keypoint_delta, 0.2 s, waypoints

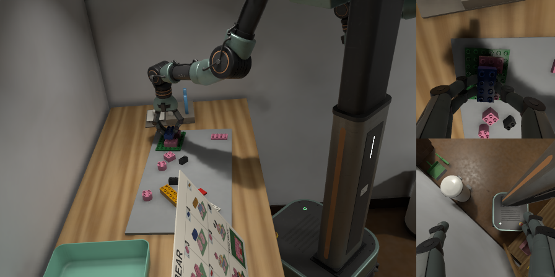R 545 635 1433, 27 94 -21, -69 3 -72, 126, tips 0 -75 146, 12 74 147, -12 74 147. L -202 774 1278, 0 100 0, 99 0 -12, 25, tips 0 23 144, 12 -20 146, -12 -20 146. Base. Camera 839, -4 54 84, 100 7 0

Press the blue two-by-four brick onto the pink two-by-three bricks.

R500500500 L500502500486500502515500499t500476490i500520492m500519493 B500500500
